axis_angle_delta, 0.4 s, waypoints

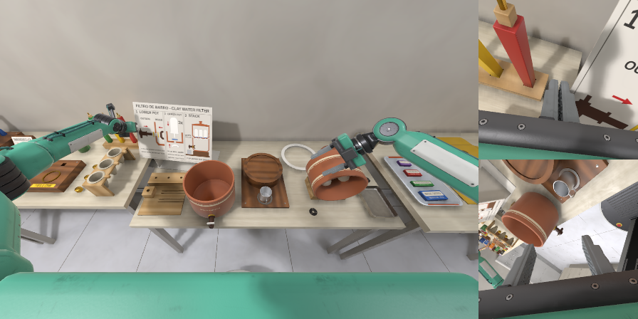R 510 -296 318, 0 69 -73, -61 -58 -54, 63. L 831 572 224, 70 11 -70, 14 -99 -1, 3. Base. Head 0 48. Camera 135 0 766, 67 0 -75, 0 -100 0

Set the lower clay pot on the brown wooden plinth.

right position: -0.1 0.0 0.0
left position: 0.0 -3.2 -0.1; gripper: 0.7
base: 0.0 0.0 0.0
